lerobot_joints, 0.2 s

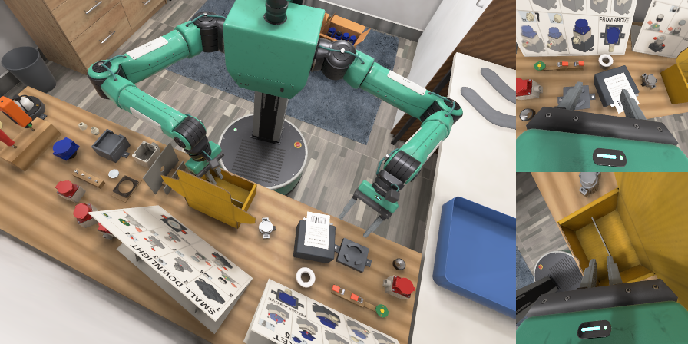R joints 92 35 -85 104 -87 75 6, 583 -53 125, 12 33 -94, 90 -43 -4, 20. L joints 67 75 -55 109 -97 59 9, 638 398 180, 65 -31 -69, -41 -91 2, 73. Torso joints 511. Base. Camera 965 154 964, -47 -8 -88, -26 97 5
{"right_j1.pos": 92.0, "right_j2.pos": 34.7, "right_j3.pos": -84.9, "right_j4.pos": 104.3, "right_j5.pos": -86.9, "right_j6.pos": 75.3, "right_j7.pos": 5.6, "right_grip.pos": 18, "left_j1.pos": 67.1, "left_j2.pos": 75.2, "left_j3.pos": -54.5, "left_j4.pos": 108.8, "left_j5.pos": -96.6, "left_j6.pos": 58.5, "left_j7.pos": 8.7, "left_grip.pos": 66, "t1.pos": 511.3, "forward.pos": 0.0, "left.pos": 0.0, "turn_left.pos": 0.0}

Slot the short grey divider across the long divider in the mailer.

{"right_j1.pos": 93.1, "right_j2.pos": 37.0, "right_j3.pos": -85.5, "right_j4.pos": 107.7, "right_j5.pos": -87.7, "right_j6.pos": 76.9, "right_j7.pos": 14.9, "right_grip.pos": 18, "left_j1.pos": 66.4, "left_j2.pos": 75.8, "left_j3.pos": -54.3, "left_j4.pos": 104.0, "left_j5.pos": -97.8, "left_j6.pos": 58.9, "left_j7.pos": 8.5, "left_grip.pos": 70, "t1.pos": 511.3, "forward.pos": 0.0, "left.pos": 0.0, "turn_left.pos": 0.0}
